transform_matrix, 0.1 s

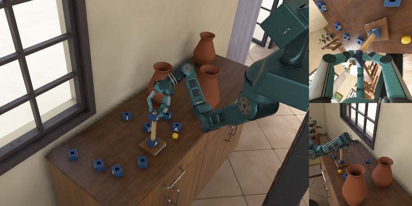R 511 -68 213, -5 57 -82, -83 -48 -29, 32, tips 0 -28 153, 12 7 149, -27 16 153. Base. Camera -46 841 1094, 42 -67 -61, -82 -56 5
matrix: 0.559 -0.828 -0.048 0.511 -0.662 -0.481 0.574 -0.068 -0.499 -0.289 -0.817 0.213; gripper: 0.032; thumb: 0.000 -0.028 0.153; index: 0.012 0.007 0.149; middle: -0.027 0.016 0.153
base: 0.000 0.000 0.000

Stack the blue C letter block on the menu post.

matrix: 0.559 -0.828 -0.047 0.510 -0.664 -0.481 0.573 -0.068 -0.497 -0.289 -0.818 0.187; gripper: 0.017; thumb: 0.000 -0.016 0.149; index: 0.013 0.007 0.149; middle: -0.014 0.005 0.148
